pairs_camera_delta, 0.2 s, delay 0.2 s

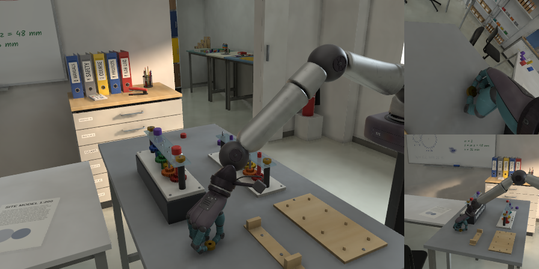R 18 282 790, 4 94 33, -72 26 -65, 11, tips 17 28 107, 17 65 108, 6 43 74, -10 40 66, -21 39 59. Base. Camera 532, -4 -94 -34

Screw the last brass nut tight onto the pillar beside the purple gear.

position x=+0 y=+2 z=+1 rotation rx=+0.0 ry=+0.0 rz=-0.1 grip=-11 thumb thumb_x=+2 thumb_y=+14 thumb_z=-7 index index_x=+3 index_y=-17 index_z=-8 middle middle_x=+0 middle_y=+0 middle_z=-5 ring ring_x=+0 ring_y=+0 ring_z=-5 little little_x=+1 little_y=+2 little_z=-5 | base forward=+0 left=+0 turn_left=+0.0
